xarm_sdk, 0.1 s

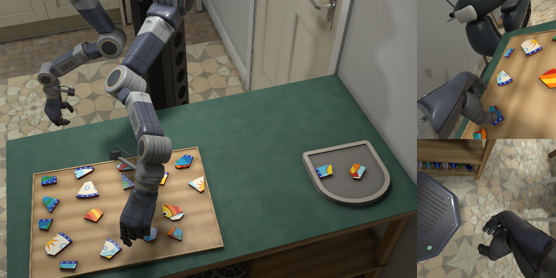R 171 -295 544, -56 0 -83, 83 0 -56, 32, tips 15 23 124, 21 70 125, 4 70 125, -12 70 122, -28 73 109. L 652 423 884, -1 -1 -100, -100 -9 1, 40, tips 15 -9 124, 15 -85 125, 7 -44 74, -10 -40 66, -21 -39 60. Base. Camera 1162 935 1984, -59 -34 -74, -48 88 -2
right.set_servo_cartesian([171.3, -294.7, 544.3, -145.7, 0.2, 89.9])
right.set_gripper_position(279)
right.move_thumb(15.0, 23.3, 124.2)
right.move_index(20.9, 69.9, 125.5)
right.move_middle(4.1, 69.7, 125.4)
right.move_ring(-12.4, 70.1, 121.8)
right.move_little(-27.6, 72.6, 109.4)
left.set_servo_cartesian([652.0, 423.2, 883.6, 179.4, -0.3, -84.9])
left.set_gripper_position(358)
left.move_thumb(14.8, -8.9, 124.5)
left.move_index(15.2, -84.9, 125.3)
left.move_middle(6.6, -43.7, 73.6)
left.move_ring(-9.7, -40.5, 65.8)
left.move_little(-21.3, -38.8, 59.9)
base.move(0.0, 0.0, 0.0)

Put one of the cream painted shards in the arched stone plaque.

right.set_servo_cartesian([171.3, -294.5, 544.3, -145.7, 0.2, 89.9])
right.move_thumb(15.0, 22.7, 124.4)
right.move_index(20.9, 70.0, 125.5)
right.move_ring(-12.5, 70.0, 121.8)
right.move_little(-27.5, 72.5, 109.4)
left.set_servo_cartesian([692.4, 388.0, 880.5, 180.1, -0.5, -91.4])
left.set_gripper_position(361)
left.move_thumb(14.7, -9.0, 124.5)
left.move_index(15.2, -85.1, 125.3)
left.move_middle(6.6, -43.5, 73.1)
left.move_ring(-9.7, -40.5, 65.9)
left.move_little(-21.1, -38.8, 60.0)
base.move(0.1, -0.1, 0.0)
